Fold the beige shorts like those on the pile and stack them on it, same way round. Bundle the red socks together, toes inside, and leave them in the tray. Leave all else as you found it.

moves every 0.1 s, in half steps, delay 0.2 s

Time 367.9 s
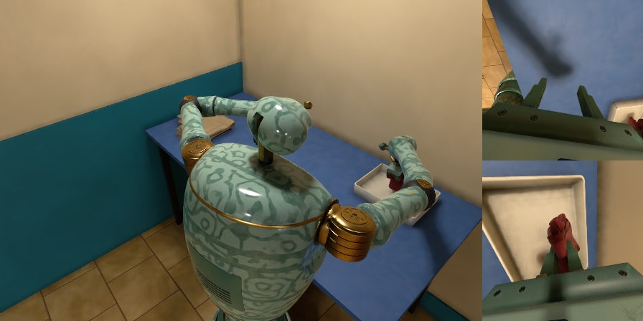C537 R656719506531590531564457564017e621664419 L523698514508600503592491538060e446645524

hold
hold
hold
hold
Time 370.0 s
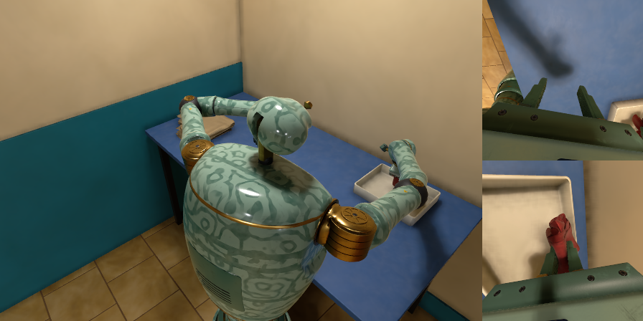C537 R662721512538584538560446560017e618666423 L523698514508600503592491538060e446645524

R487522488500500500500
R484518485499500502500e513502485
R481514482497500503500
R479514481496500505500
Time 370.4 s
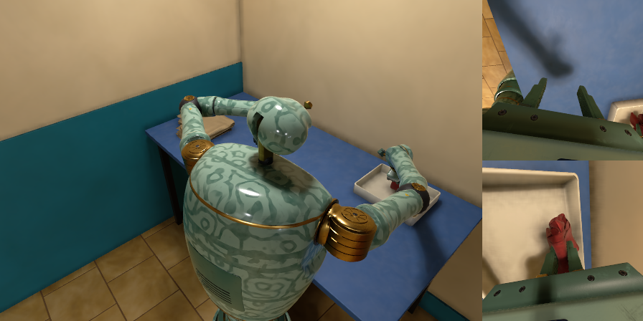C537 R660727510539584538560446559017e620668420 L523698514508600503592491538060e446645524

R481516482496500505500
R482516482494500505500
R482518484
R484518485497500503500
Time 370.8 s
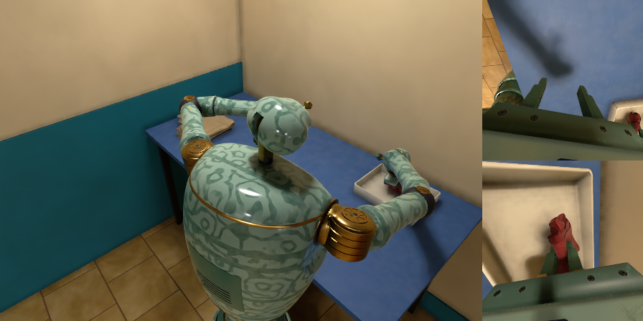C537 R656730506536586536561450561017e622669417 L523698514508600503592491538060e446645524

R488518486497500503500
R487516488496500505500
R488518490497500503500
R490518493497500503500
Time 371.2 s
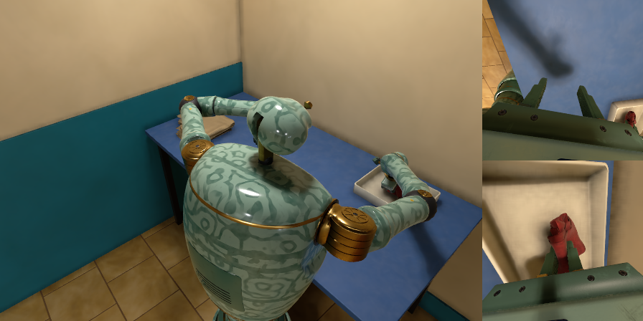C537 R653734503533588533563453562017e622670415 L523698514508600503592491538060e446645524

R492518493
R494514494498500501500
R495514494498500501500
R495512496
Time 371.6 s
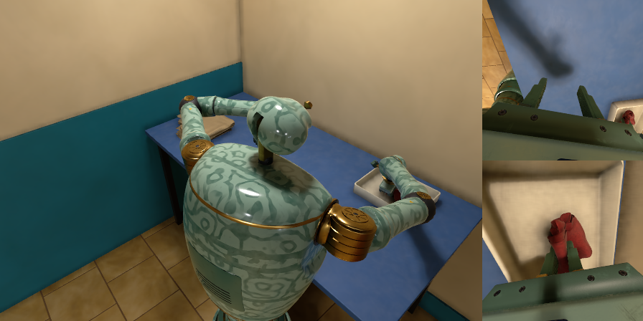C537 R651738502532589532563455563017e622672415 L523698514508600503592491538060e446645524

hold
R499502498
hold
R499502498499500502500
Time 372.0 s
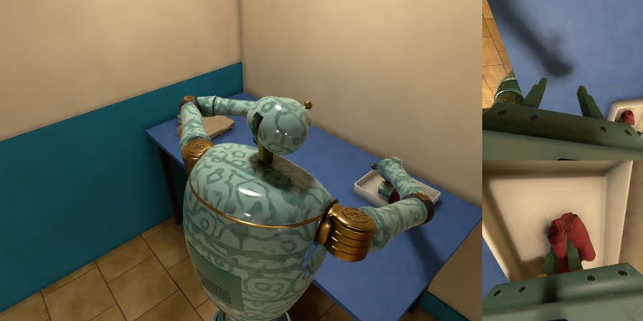C537 R651739501532589531563455563017e622673415 L523698514508600503592491538060e446644524

hold
hold
R500500500
R500500500500500500538
hold
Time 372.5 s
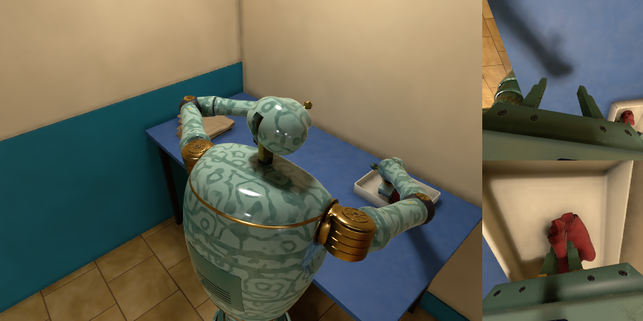C537 R650739501531590531564456563017e622673415 L523698514508600503592491538060e446645524

R501498498499500502500
R499502498498500501500
R499500498498500501500
R499500498498500501500
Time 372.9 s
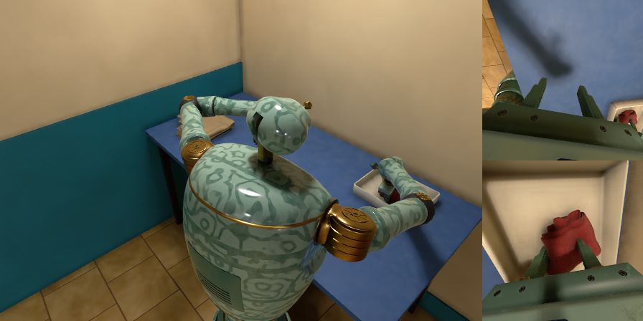C537 R650739501531590531564456563054e622672415 L523698514508600503592491538060e446645524

R499498498498500501500
R497490497498500501500
R495480494
R494470492499500502500
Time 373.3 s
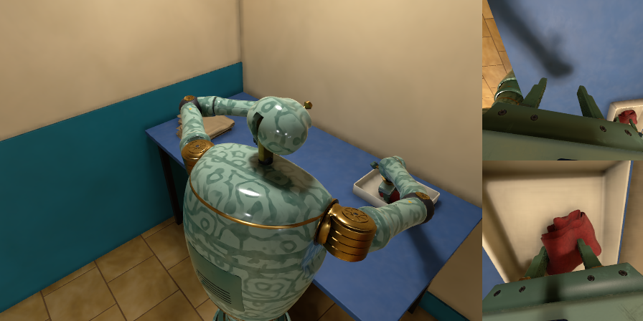C537 R650739501530591530564458564055e621672415 L523698514508600503592491538060e446645524

R492466491497500503500
R492462491497500503500
R490458493497500503500
R490452493497500503500
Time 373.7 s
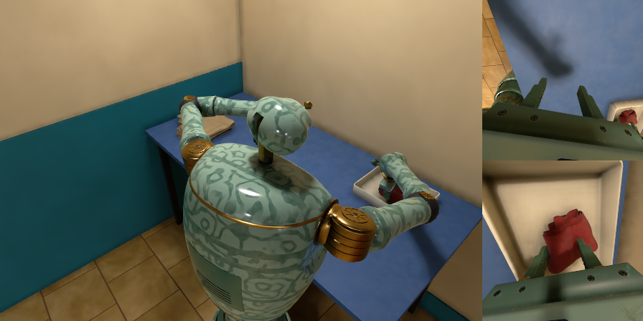C537 R649734500529591529565459564055e623670414 L523698514508600503592491538060e446644524

R490450493497500503500
R489450495497500503500
R489454495497500503500e508470500
R491456495497500503500
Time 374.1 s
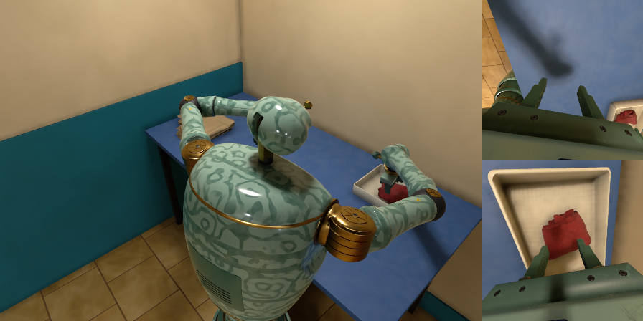C537 R647724498527592527565462565055e626665412 L523698514508600503592491538060e446645524

R491460495497500503500
R492464498497500503500
R494468498
R494478498
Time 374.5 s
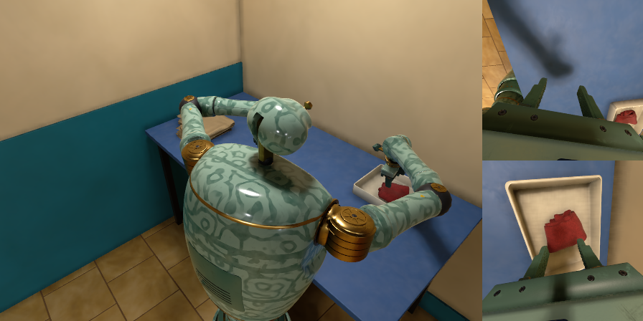C537 R645715497525594525566465566055e627660411 L523698514508600503592491538060e446645524

hold
hold
hold
R499498498498500499540 L498500499500500500540
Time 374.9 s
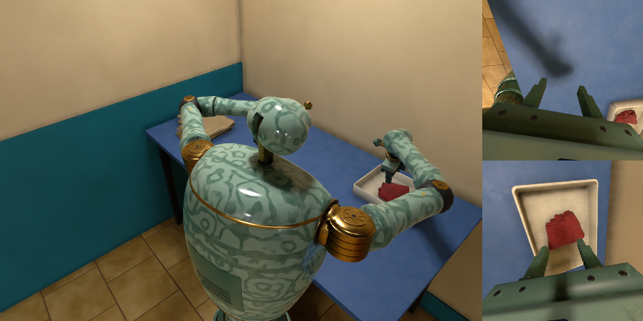C537 R644711497524594524567466566055e627658411 L523698514508600503592491538060e446645524

R494488486498500501540 L498500499500500500540
R487478473497500503537 L499498498500500500533
R484470464 L501498498
R480466456497502503500
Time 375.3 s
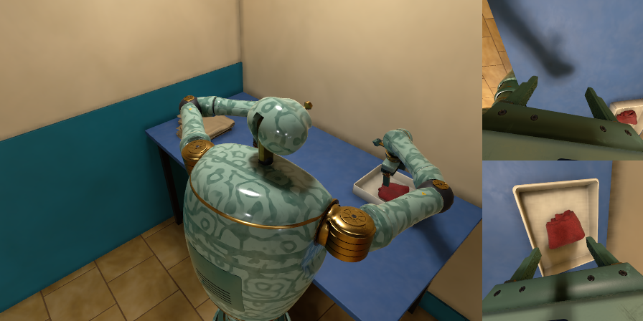C537 R644710496524594523567466567095e628657411 L522698514508600503592491538100e446645524

R477464451494502505500
R475464446494500506500
R473462439494500506500
R470464434494502506500
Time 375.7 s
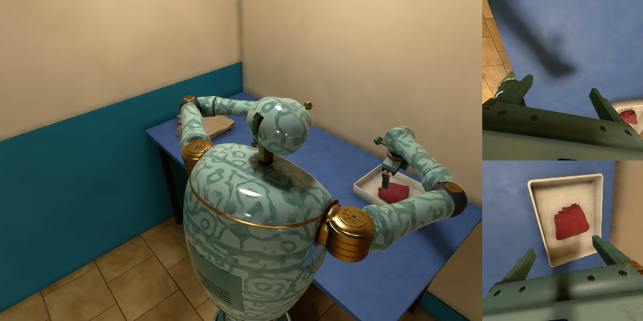C537 R640703488522595521568469567110e632653404 L523698514508600503592491538110e446645524

R469470432494502506500
R468478427494502506500
R467482423492502506500
R466482420492502506500
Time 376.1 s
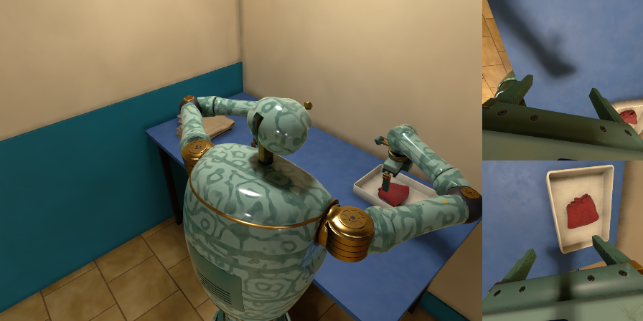C537 R633696473518597518570475567110e636648391 L523698514508600503592491538110e446645524

R466484420491502508500
R466486420493502508500
R468490421493502508500
R469490424492502506500
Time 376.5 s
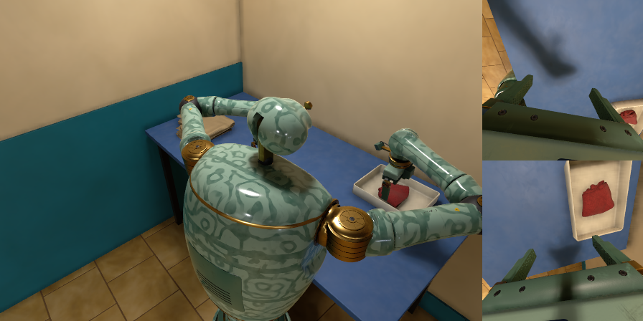C537 R626692457514598513572481567110e637644378 L523698514508600503592491538110e446645524

R470492428492502506500
R470492432494500506500
R474494435494500506500
R476496440494502505500
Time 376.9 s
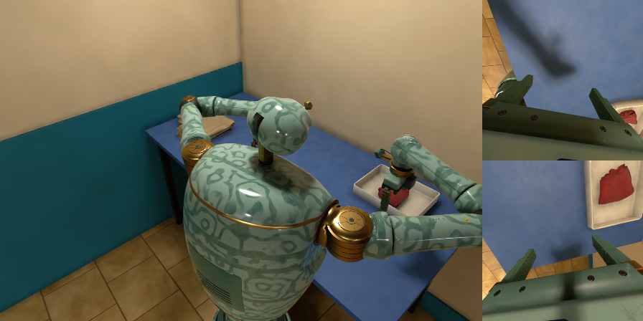C537 R620691443511599510573485567110e637643370 L523698514508600503592491538110e446645524

R478498447494502505500
R482498457
R489500474497500503500
R495500490
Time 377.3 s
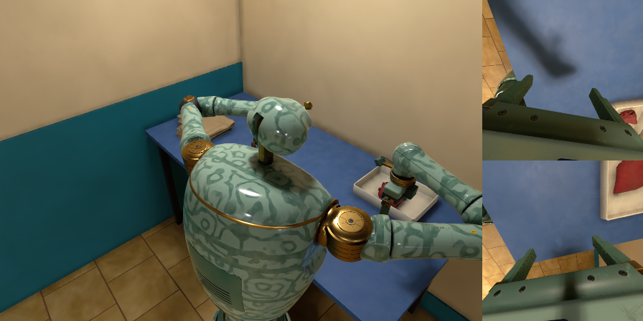C537 R615690430507600506574490567110e636643358 L523698514508600503592491538110e446645524

hold
hold
hold
hold
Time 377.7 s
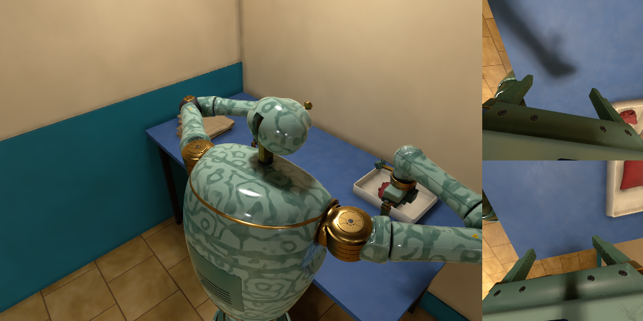C537 R614690428506600505574492567110e636643358 L523698514508600503592491538110e446645524

hold
hold
hold
hold
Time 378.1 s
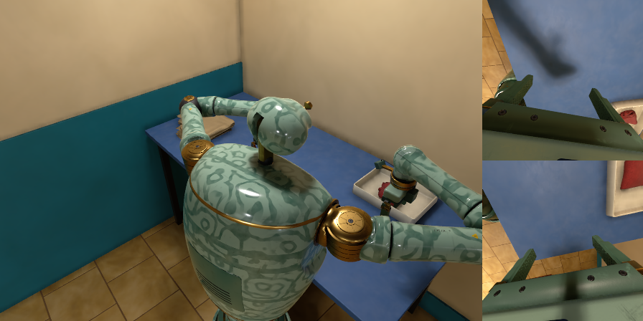C537 R614690428506600505574492567110e636643358 L523698514508600503592491538110e446645524

hold
hold
hold
hold
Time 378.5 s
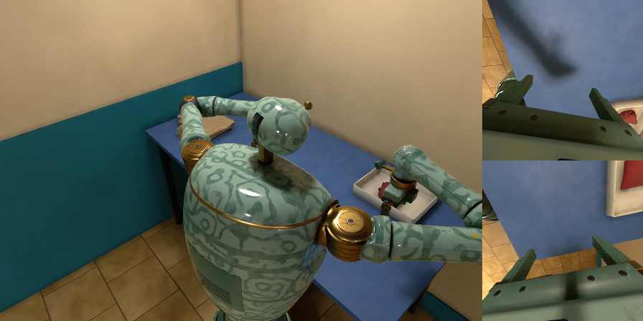C537 R614690428506600505574492567110e636643358 L523698514508600503592491538110e446645524

done
